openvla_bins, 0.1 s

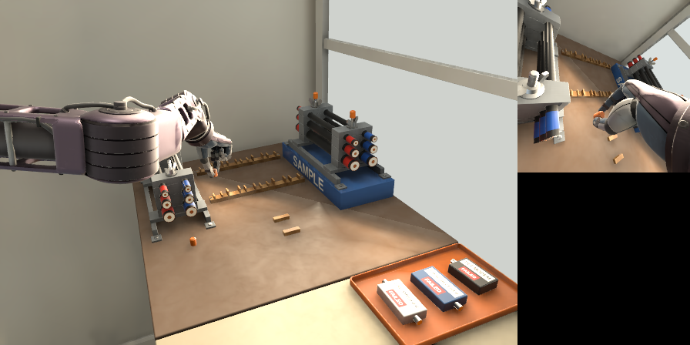R -103 -5 905, 9 89 45, 41 -44 80, 3, tips 13 28 104, 13 49 105, 5 38 53, -8 35 48, -18 35 43. Base. Camera 529, -7 -89 -44

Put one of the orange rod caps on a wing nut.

113 119 126 130 137 132 0 128 128 128 128 128 128 128 128 128 128 128 128 128 128 128 128 128 128
